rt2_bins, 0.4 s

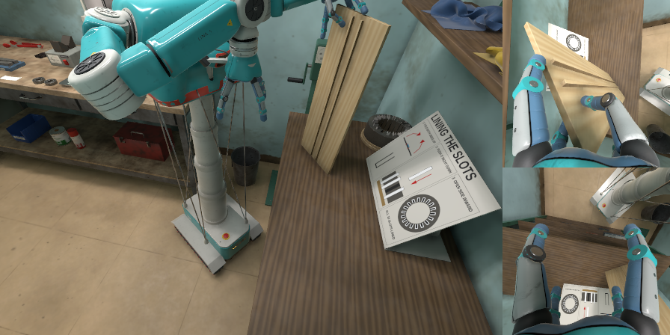R 401 -124 1282, 0 0 -100, 0 100 0, 126, tips 0 -73 123, 72 0 123, 0 72 123, -72 0 123. L 417 248 1406, 60 -14 -78, -24 -97 -2, 4, tips 0 -1 118, 76 0 122, 0 -18 121, -85 0 117. Base. Camera 804 -490 1605, -50 50 -71, 69 73 3

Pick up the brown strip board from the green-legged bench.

0 128 128 128 128 128 128 0 128 128 128 128 128 128 128 128 128 128 128 128 129 131 128 128 126 117 255 128 133 133 128 128 128 128 120 135 128 128 128 128 128 128
